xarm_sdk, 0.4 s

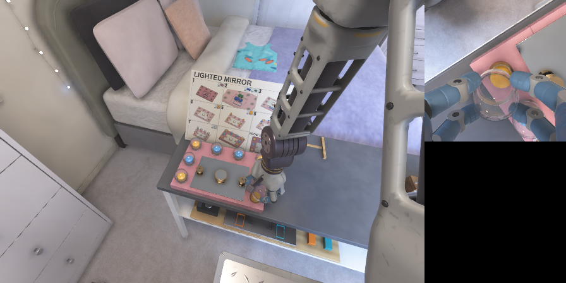R 558 137 94, 0 0 -100, 51 86 0, 28, tips 19 -21 146, 18 23 146, -18 22 146, -18 -22 146. Base. Camera 247 211 672, 62 18 -76, 28 -96 0
arm.set_servo_cartesian([558.4, 137.3, 93.6, -179.9, 0.2, 149.0])
arm.set_gripper_position(187)
arm.move_thumb(18.7, -21.1, 146.0)
arm.move_index(18.4, 22.6, 145.8)
arm.move_middle(-18.4, 21.7, 145.8)
arm.move_ring(-18.4, -22.4, 146.0)
base.move(0.0, 0.0, 0.0)

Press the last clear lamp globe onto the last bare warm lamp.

arm.set_servo_cartesian([558.6, 147.7, 90.3, -180.1, 0.1, 149.5])
arm.set_gripper_position(91)
arm.move_thumb(17.7, -13.1, 143.0)
arm.move_index(19.4, 8.1, 140.9)
arm.move_middle(-17.4, 9.3, 141.7)
arm.move_ring(-17.4, -8.4, 141.0)
base.move(0.0, -0.2, 0.0)
